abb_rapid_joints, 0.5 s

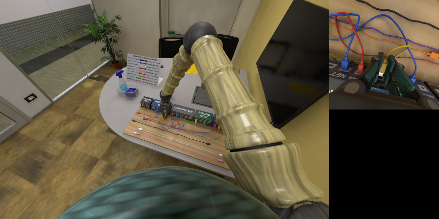R joints 109 -1 11 87 -25 -24 56, 780 -118 66, 0 0 -100, 48 88 -1, 14. Torso joints 791. Camera 128 -12 886, 65 -10 -75, -15 -99 0
MoveAbsJ [108.9,-1.0,10.6,87.1,-24.8,-24.3,56.1], vmax, fine, tool0;
g_MoveTo 13.9;
Set_torso [790.6];

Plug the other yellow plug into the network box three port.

MoveAbsJ [108.6,-1.1,10.5,86.8,-24.9,-24.2,55.9], vmax, fine, tool0;
g_MoveTo 0.1;
